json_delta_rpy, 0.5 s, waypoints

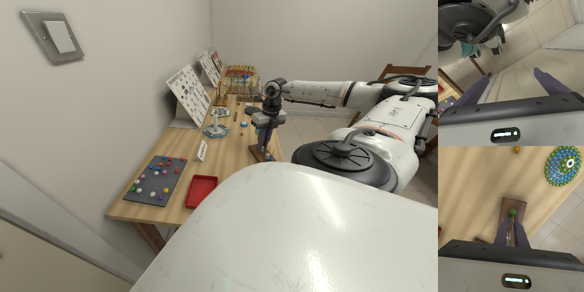R 206 -626 55, 0 0 -100, -66 -75 0, 16. L 195 285 290, 0 0 -100, 0 100 0, 128. Base. Head -60 39. Camera 113 -74 488, 39 -67 -63, -87 -50 0

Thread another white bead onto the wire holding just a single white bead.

{"right": {"position": {"x": 0.0, "y": -0.1, "z": 0.2}, "grip": 0.19}, "left": {"position": {"x": -0.2, "y": 0.1, "z": -0.2}}}
